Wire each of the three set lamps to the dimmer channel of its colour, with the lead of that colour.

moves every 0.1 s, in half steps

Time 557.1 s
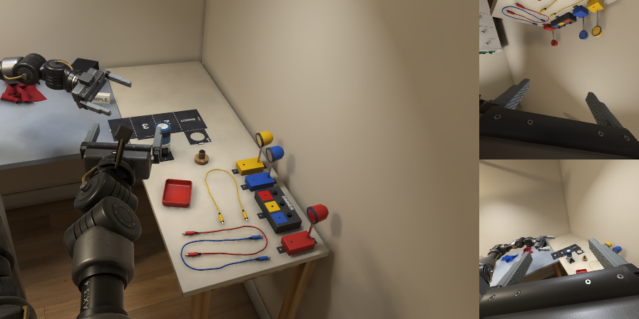C540 R460632424496507600600499504110e477626293 L432682527594507466535467588110e304684541

hold
R500496500 L500496500
R500488500e500488500 L500488500e500488500
R500476500e500474500 L500474500e500474500
R500462500e500462500 L500462500e500462500
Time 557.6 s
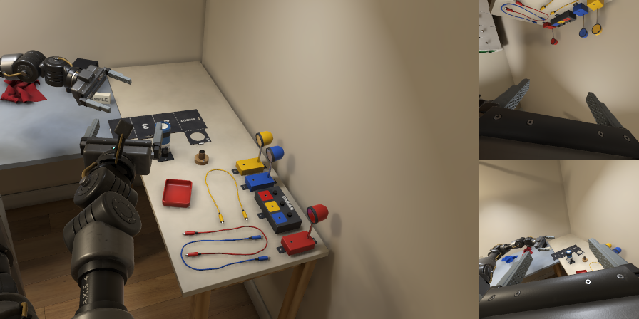C540 R460629424496507600600499504110e477624293 L433678527594507466535467588110e304682541

R498452498e498456500 L500454498e500456500
R500444500e496452500 L500444498e500452500
R500450500e498456500 L500450500e500456500
R500456500e500458500 L500456500e500458500
R500460500e500460500 L500460500e500460500
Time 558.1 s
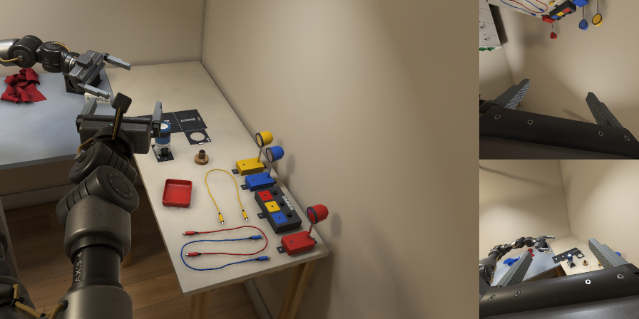C540 R460616424496507600600499504110e477613293 L433666527594507466535467588110e304670542

R500460500e500460500 L500458500e500460500
R500462498e500460500 L500462500e500460500
R500460498e502458500 L500460500e500458500
R500456500e502454500 L500456500e500456500
R500452500e500452500 L500452500e500454500
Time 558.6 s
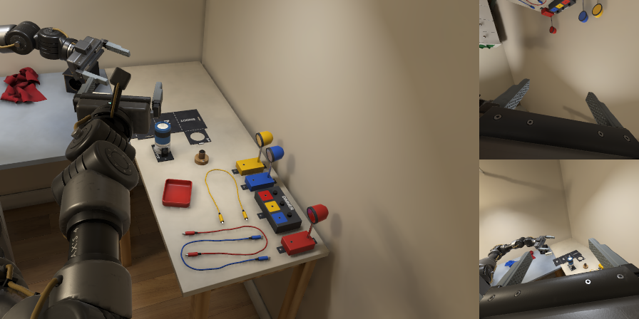C540 R460606424496507600600499504110e477602293 L433655527594507466535467588110e304659542

R500454500e500454500 L498454500e498454500
R500452500e500454500 L498452500e498452500
R500454500e500456500 L500456498e500454500
R500458500e500456500 L500458498e500456500
R500458500e500456500 L500458500e500458500
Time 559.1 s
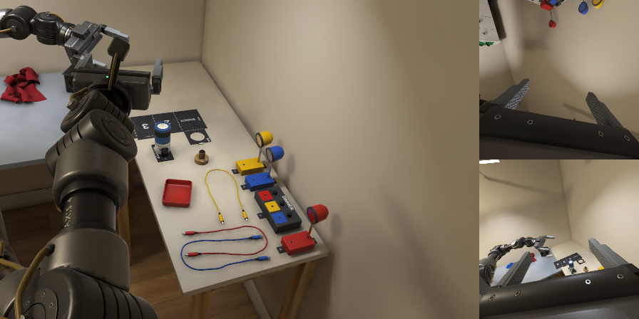C540 R460594424496507600600499504110e477590293 L432643527594507466535467588110e304648542

R498460500e502456500 L500458500e500458500
R498466500e504460500 L500466500e500460500
R500478500e504470500 L500476500e500470500
hold
hold
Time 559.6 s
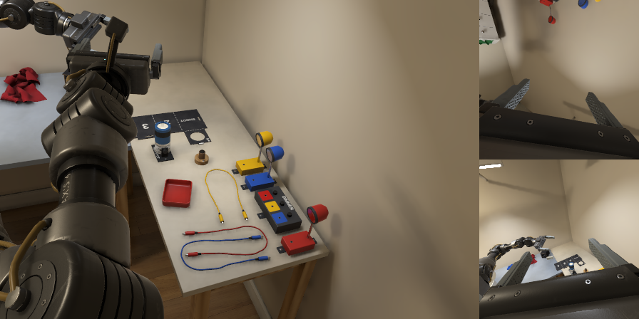C540 R460588424496507600600498504110e477582293 L432637527594507466535467588110e304639541

R500498500
hold
hold
hold
B501500498
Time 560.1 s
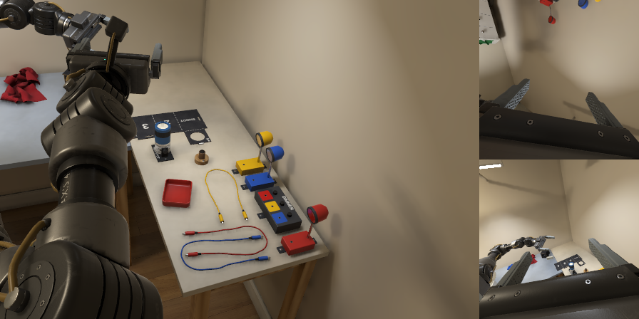C540 R459588424496507600600499504110e477582293 L432637527594507466535467588110e304640541

B503500491
B506500480
R504500498 B509500468
Re482482495 L506500498 B512500457
Re468464495 B515499448
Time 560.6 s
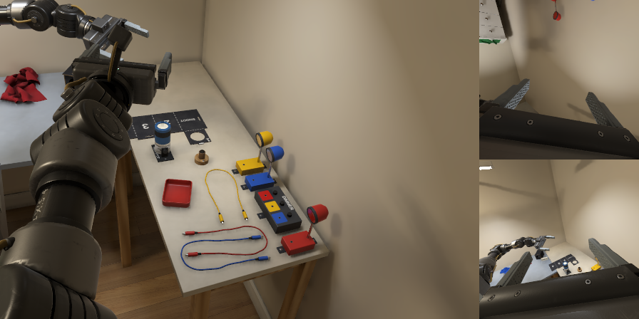C540 R466588416506507600600499494110e471581286 L449637522590507457543467584110e319639548

Re458452498 B517499439
R500500498 L500500498 B520499432
B522498426
Re494494502 B523498421
B524498417
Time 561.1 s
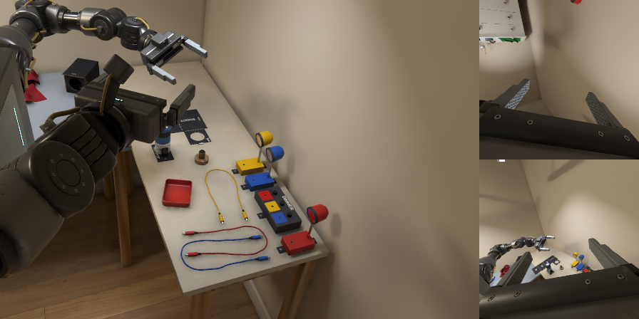C540 R479588394531507595595499469110e445574268 L489637500576507435563467570110e368639558

B525498417
B525498416
B524498416
B523498418
B523498423
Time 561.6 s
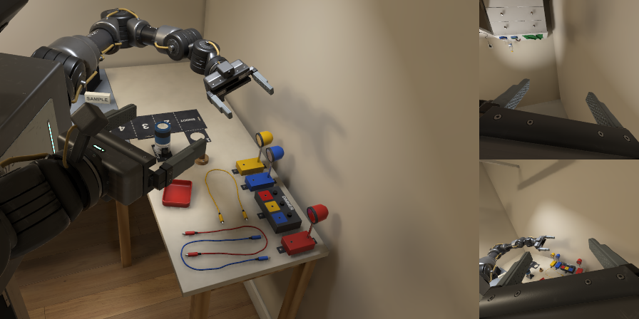C540 R486588365558507581582499442110e416574255 L527637463553507416581467548110e428639554

B521498428
B519498435
B517499442
B515499451
B512499461
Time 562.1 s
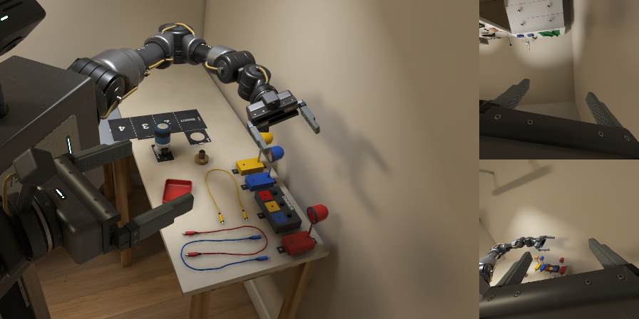C540 R485588343573507567568499426110e393574251 L546637431535507406589467530110e471638540

Re508512492 B508499470
Re515522485 L498500504 B505499483
R498500504e517526483 B502499492
Re531546471 L498498504
hold
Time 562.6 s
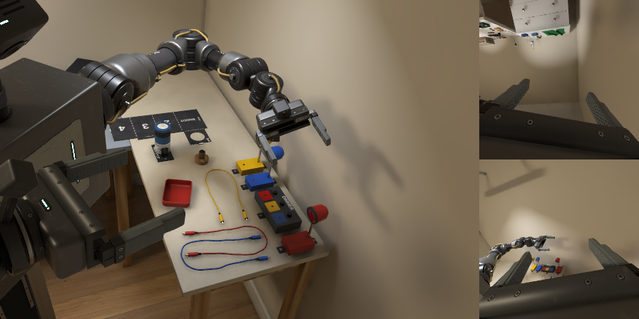C540 R484588340576507564564499424110e391580247 L549637424531507405591467527110e482639534

hold
L500500500
hold
hold
hold
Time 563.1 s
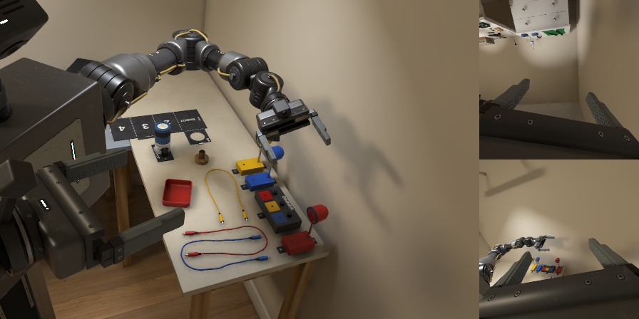C540 R484588340576507564564499423110e392582245 L549637424530507405591467526110e482640534

hold
L500500500
L500504502
L498510508502500502500
L495526520506500504500
L492546536510500506491
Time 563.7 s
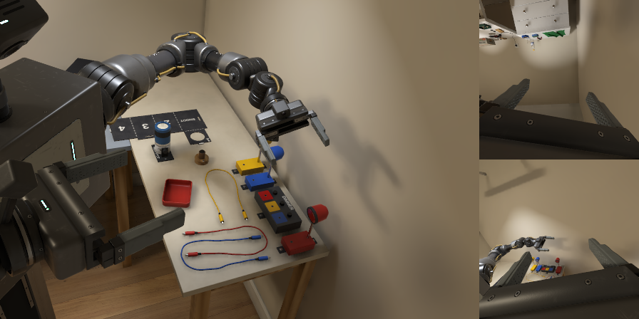C540 R484588339576507564564499423110e392582245 L549639426530509405591468526110e480643535

L490568552514500511500
L487584563515500515477
L485594569519500515500
L485594569519498515485
L485596571519498515500
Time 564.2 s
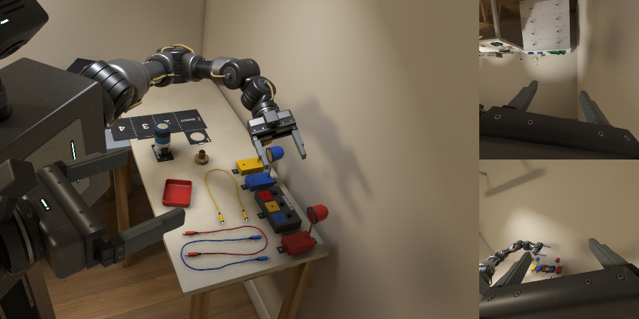C540 R484588340576507564564499423110e392582245 L546660442529525408594475523073e470654536

L485598573519498515484
L485598573521498515500
L485596573521498517485
L485596573521498515500
L487596573521498515492e486480509
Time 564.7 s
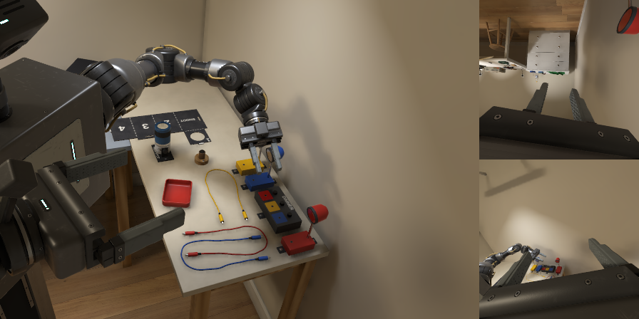C540 R484588340576507564564499423110e392582245 L541685460526544414596484521043e462655538

L485596571521498515500e492478508
L485596573519496515500e496482506
L485594573519496515500
L485596573521496513500
L485594573521496513500
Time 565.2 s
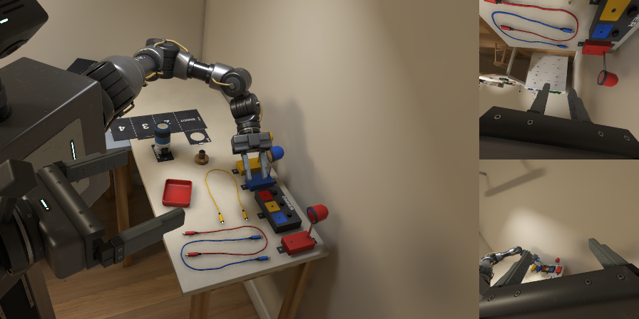C540 R484588340576507564564499423110e392582245 L537709479522561424597492522036e461651539

L485596573521494513500
L487596565519494513500
L487598557519494513500
L492588538516496509500
L497574522512496507500
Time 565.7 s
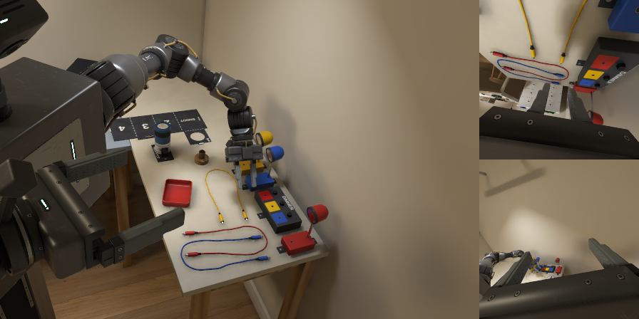C540 R484588340576507564564499423110e392582245 L534733494517574435597499525036e466649538

L500550508
L502526502504498502500
L500510498502500500500
hold
hold
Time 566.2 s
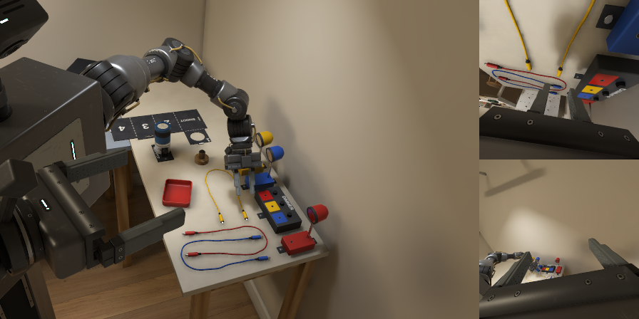C540 R484588340576507564564499423110e392582245 L534740495517576438597500526036e469651537

hold
L500506494
L503516488
L505534474
L508548464
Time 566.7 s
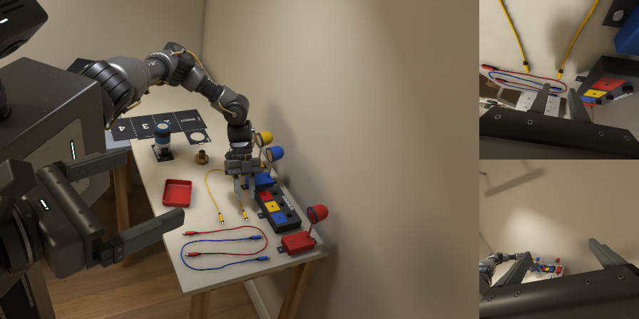C540 R484588340576507564564499423110e392582245 L535745492517576438597500526036e470653536

L508550464
L505542474
L501530486
L500522492
L500518498
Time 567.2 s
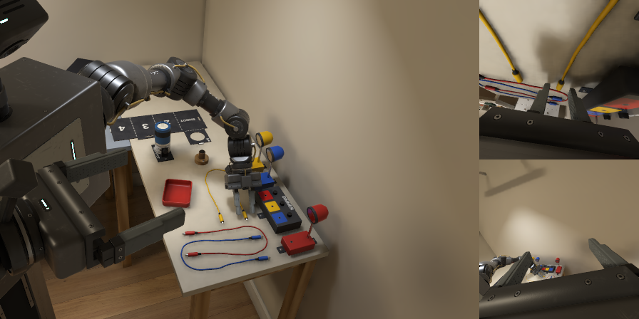C540 R484588340576507564564499423110e392582245 L536754487517576438597500526036e472663532

L500518498
L500514500
L500508500
L500506500
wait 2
L500504500
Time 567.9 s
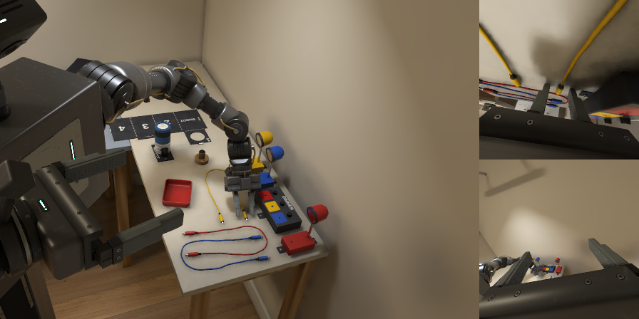C540 R484588339576507564564499423110e392582245 L536756487517576438597500526036e473665531

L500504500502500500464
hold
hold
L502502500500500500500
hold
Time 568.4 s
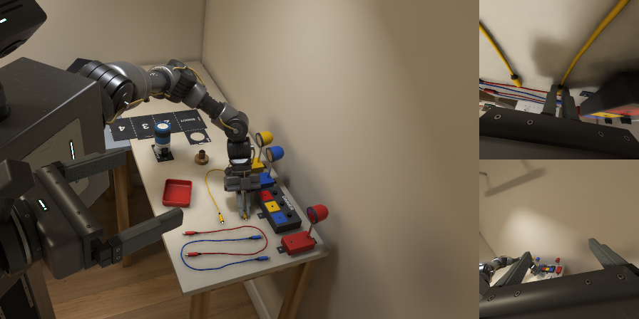C540 R484588339576507564564499423110e392582245 L535756487516577438597500526010e473664531

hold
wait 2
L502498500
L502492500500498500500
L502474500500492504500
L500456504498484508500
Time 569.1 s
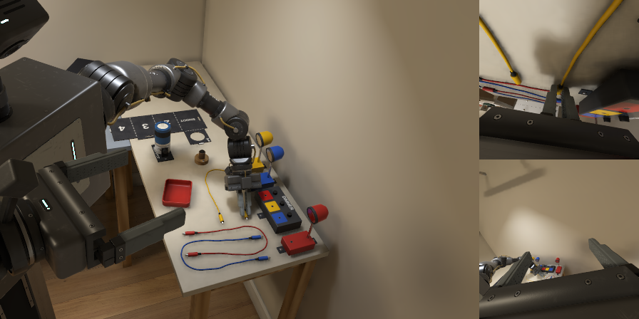C540 R485588340576507564564499423110e392582245 L536754487517577438596501528010e472663532

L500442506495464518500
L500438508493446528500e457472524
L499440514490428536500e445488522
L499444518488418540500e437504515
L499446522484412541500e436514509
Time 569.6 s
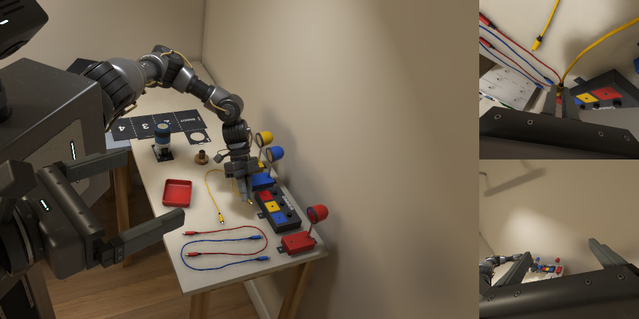C540 R484588340576507564564499423110e392582245 L536739490527579444568525569011e461657537

L501446526480412539500
L499450530478412535500
L497454532476412533500
L494458536473412531500
L494462544471410531500
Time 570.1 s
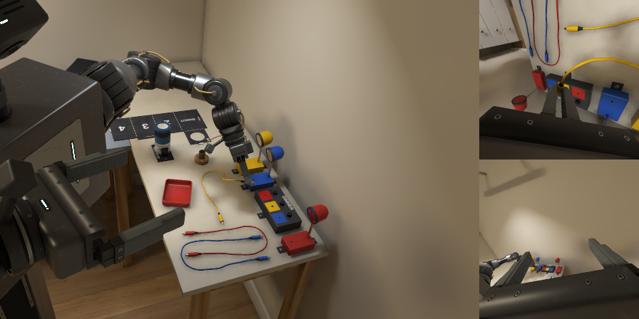C540 R484588340576507564564499423110e392582245 L535727497542579456492552585011e446662537

L494470550467412529500
L492478552465414524500
L490484554463412522500
L489488556461412520500
L489492560459412516500
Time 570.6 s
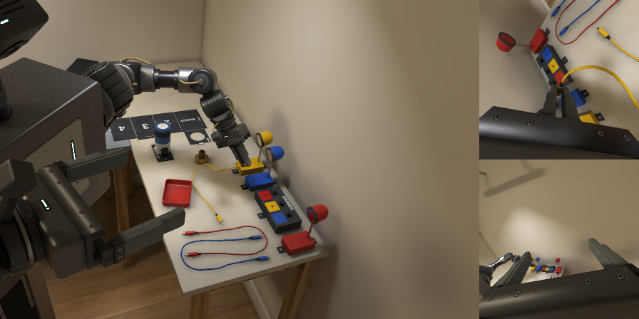C540 R484588340576507564564499423110e392582245 L532721511555578469430563534011e434669534

L489496560457414514500
L489500558453416510500
L489500558452416508500
L489500560450416506500
L489500560448418504500
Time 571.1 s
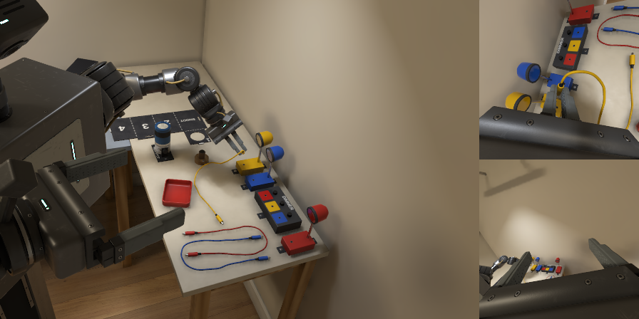C540 R484588340576507564564499423110e392582245 L530720526566573483430553452011e424677528

L489504560446418500500
L491508558446420498500
L498514554444424495500
L506522546446430494500
L517530533456442492500
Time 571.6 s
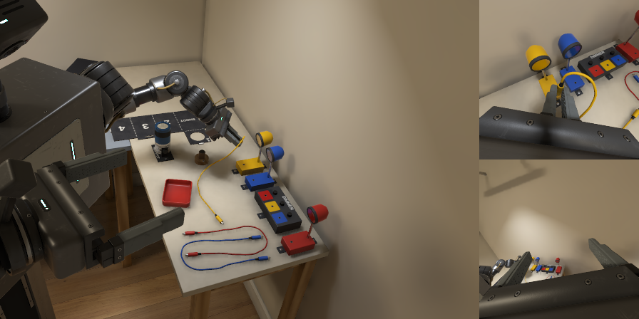C540 R484588340576507564564499423110e392582245 L528723540574567498483516403011e421688519

L523532523468458495500
L520524511482476497500
L512514505492490498500
hold
hold
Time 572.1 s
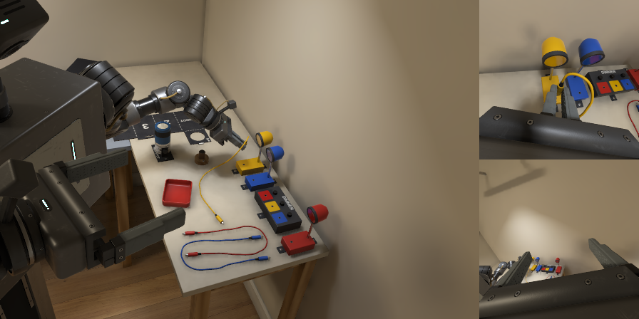C540 R484588340576507564564499423110e392582245 L532729543577564503504500400011e424694514

hold
L500500500
hold
hold
hold
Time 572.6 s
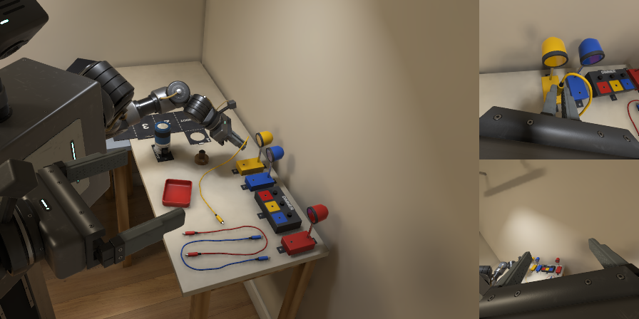C540 R484588340576507564564499423110e392582245 L532729543577564503504500400011e424694514

L502508500
L504520500
L508540502
L512554505
L512556505
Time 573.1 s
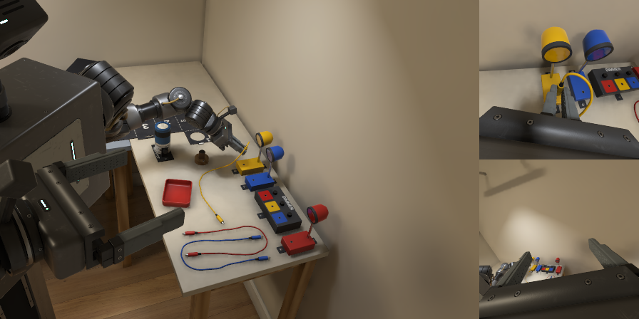C540 R484588339576507564564499423110e392582245 L534736544577564503504500400011e426696513

L508548502
L502536500
L498528500
L498522500
L500518500
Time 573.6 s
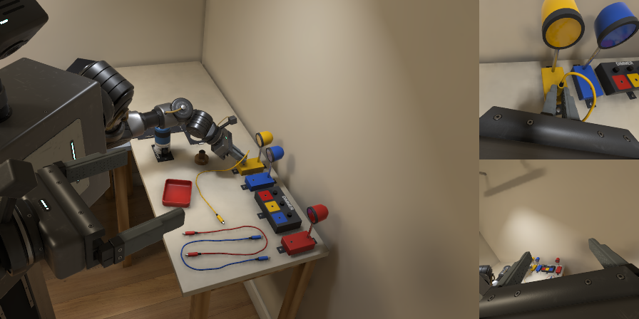C540 R484588339576507564564499423110e392582245 L534745544577564503504500400011e428699510

L502512498
L500514498
hold
L500514500498500504500
hold
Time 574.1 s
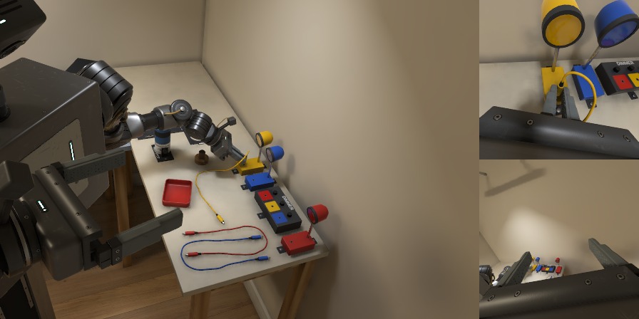C540 R484588339576507564564499423110e392582245 L535745544578563504504501400011e428699510

hold
L500506498
L502500498
L504500498
L508502500
